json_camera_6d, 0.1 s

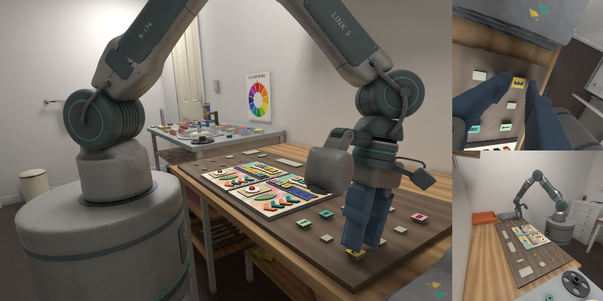R 218 156 438, -17 98 9, -86 -10 -49, 31. Camera 319, -7 -97 -23
{"arm": {"position": [0.218, 0.156, 0.438], "rotation": [0.474, 0.166, -0.865, -0.864, -0.103, -0.493], "gripper": 0.031}}

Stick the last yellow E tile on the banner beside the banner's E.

{"arm": {"position": [0.218, 0.167, 0.440], "rotation": [0.475, 0.174, -0.863, -0.862, -0.109, -0.496], "gripper": 0.031}}
